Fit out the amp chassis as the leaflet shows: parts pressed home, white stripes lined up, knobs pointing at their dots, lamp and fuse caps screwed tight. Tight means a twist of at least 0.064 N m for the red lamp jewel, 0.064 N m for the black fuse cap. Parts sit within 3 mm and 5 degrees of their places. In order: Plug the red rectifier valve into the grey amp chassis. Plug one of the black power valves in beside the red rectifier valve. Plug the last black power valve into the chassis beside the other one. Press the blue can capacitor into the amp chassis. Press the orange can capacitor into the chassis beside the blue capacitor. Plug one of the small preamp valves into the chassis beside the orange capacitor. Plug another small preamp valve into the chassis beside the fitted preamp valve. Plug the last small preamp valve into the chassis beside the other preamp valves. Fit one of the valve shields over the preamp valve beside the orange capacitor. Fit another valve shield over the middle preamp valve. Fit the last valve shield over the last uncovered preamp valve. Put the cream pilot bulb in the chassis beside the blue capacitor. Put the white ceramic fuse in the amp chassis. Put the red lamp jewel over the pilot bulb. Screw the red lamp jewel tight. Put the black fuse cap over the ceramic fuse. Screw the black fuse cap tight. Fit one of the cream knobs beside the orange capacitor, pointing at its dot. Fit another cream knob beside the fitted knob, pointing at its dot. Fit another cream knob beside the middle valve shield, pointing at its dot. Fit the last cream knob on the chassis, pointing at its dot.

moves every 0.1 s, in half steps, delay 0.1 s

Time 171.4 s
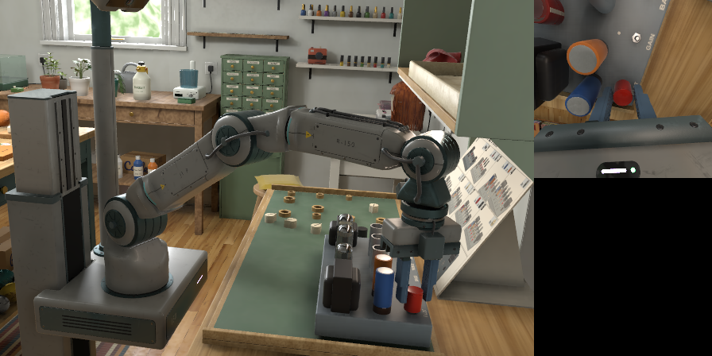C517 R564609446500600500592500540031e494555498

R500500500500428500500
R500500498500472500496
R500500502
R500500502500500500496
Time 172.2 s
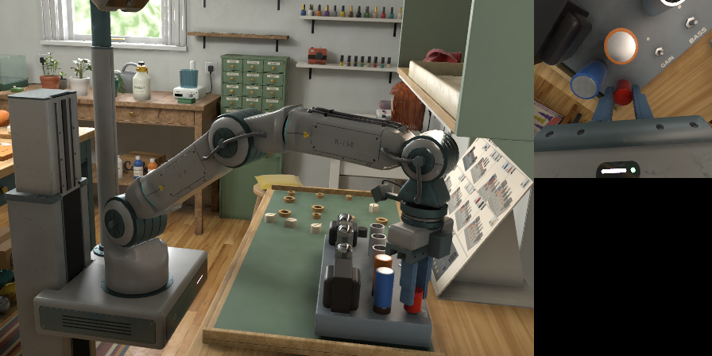C517 R564609446500600500580500560026e493556497

R500500502500590500500e510498516
R500500502500612500500
R500500502502622500500
R500500502502624500500
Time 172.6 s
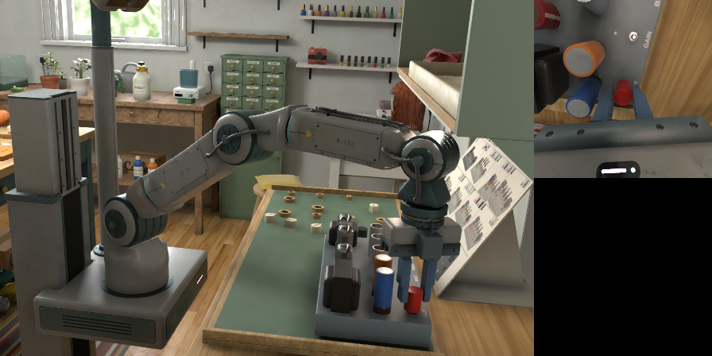C517 R564609446500600500600500491026e495556499

R500500500502624500500
R500500500500624500500
R500500500500624500500
R500500502500624500500
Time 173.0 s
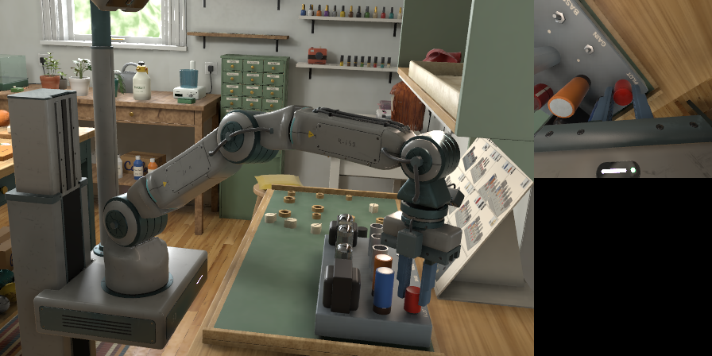C517 R564609446500600500557500418026e497556502

R500500502502624500500
R500500502502624500500
R498500502502626500500e512506516
R498500502502626500500
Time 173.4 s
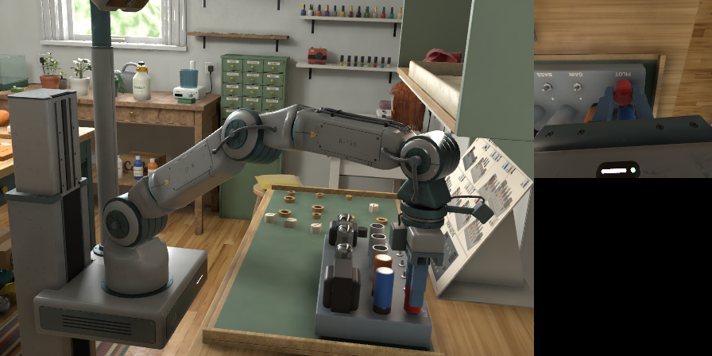C517 R565609446500600500472500404026e499557504

R498500502502624500500
R498500502502624500500
R498500502502624500500
R500500502502624500500
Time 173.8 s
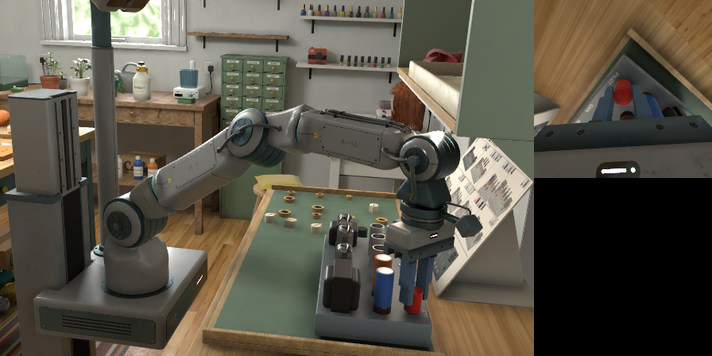C517 R564609446500600500408500461026e501558507

R500500502502624500500
R500500502502624500500
R500500502502624498500
R500500502502624498500
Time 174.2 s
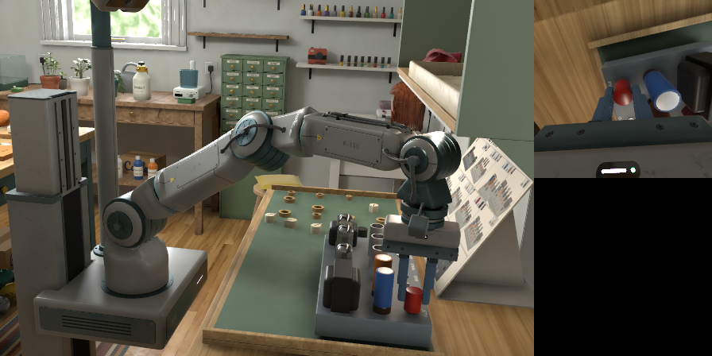C517 R564609446500600500412500547026e503559508

R498500502502624500500e514510514
R498500502502624500500
R498500502500626500500
R498500502500626502500
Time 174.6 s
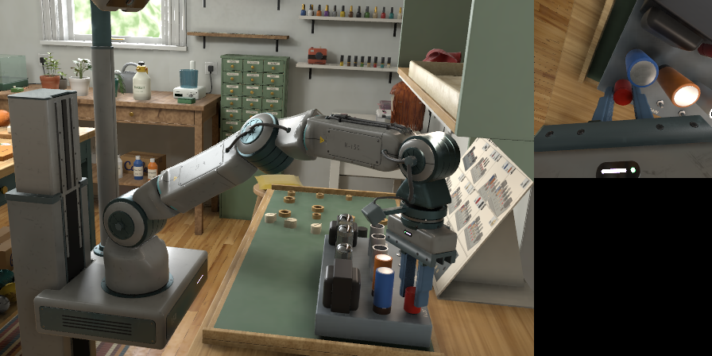C517 R565609446501600500480500598026e505561511

R498500502502624502500
R498500502502618500500
R498500502502590500500
R500500502500556500500
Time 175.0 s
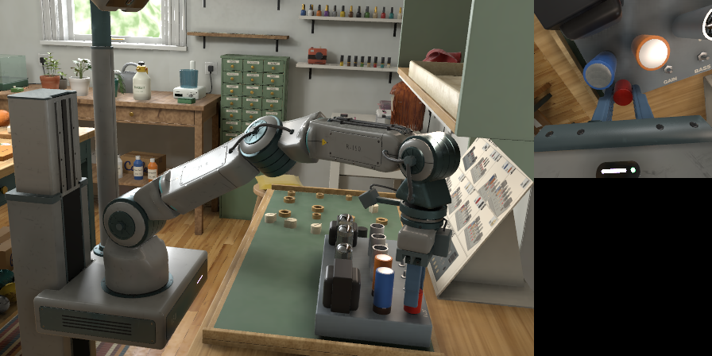C517 R564609446500600500555500583027e507562512

R502500500500526500500
hold
R500500500502502500500
hold
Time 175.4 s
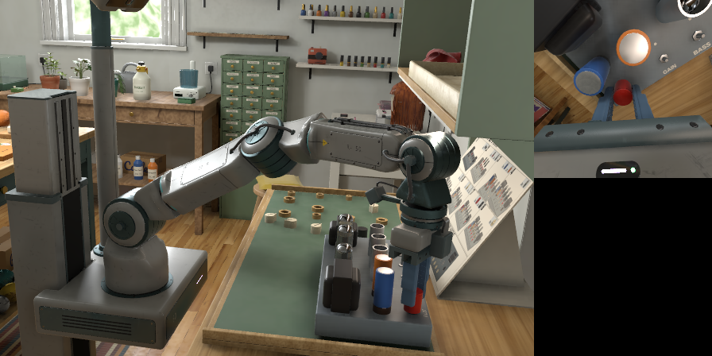C517 R564609446500600500564500576026e507563511

hold
R500500502500500500510
R500500502500500500505
R500500500
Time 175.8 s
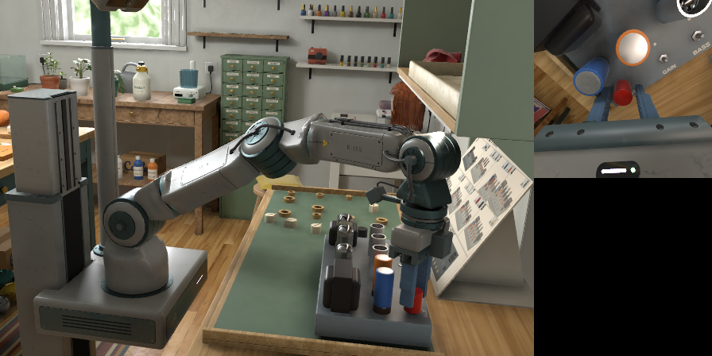C517 R565609446500600500564500576031e507563512

hold
hold
hold
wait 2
R502498498488486482500
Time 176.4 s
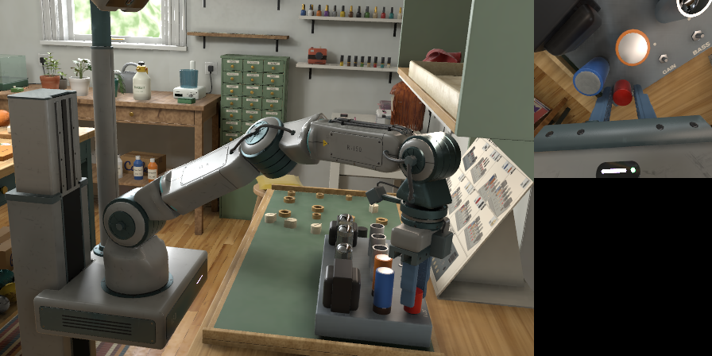C517 R564609446500600500565500576031e507563511

R506496496475470463500
R504488502467458445500e444398597
R506490498465454437500e422398570
R504492498473464449500e429422534
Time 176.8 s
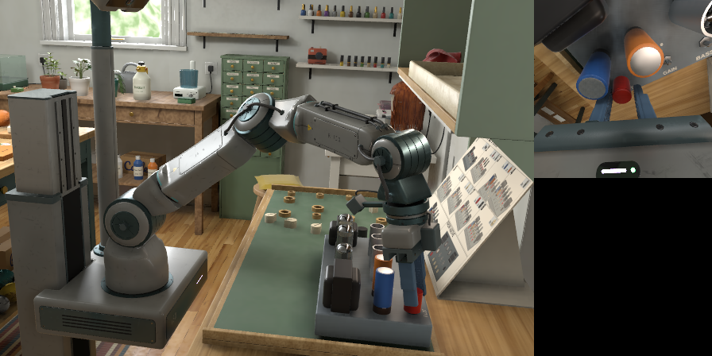C517 R566608445529595487546498589031e497545527

R500494500485482474500
hold
hold
R498500500500496502500
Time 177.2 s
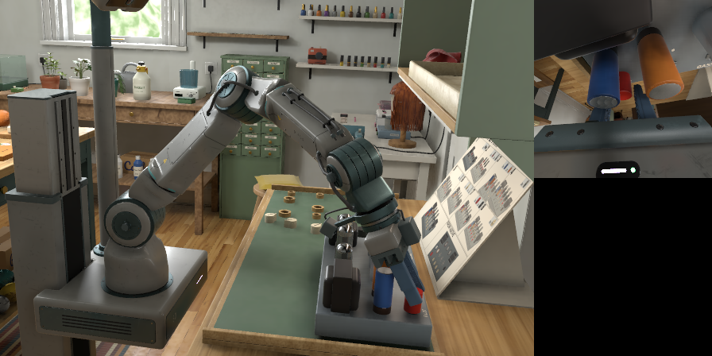C517 R566607445547587483534500594031e492540529

R498502500504478514500
R498504502507454530500
R496506502503430548500
R494506502499414558500
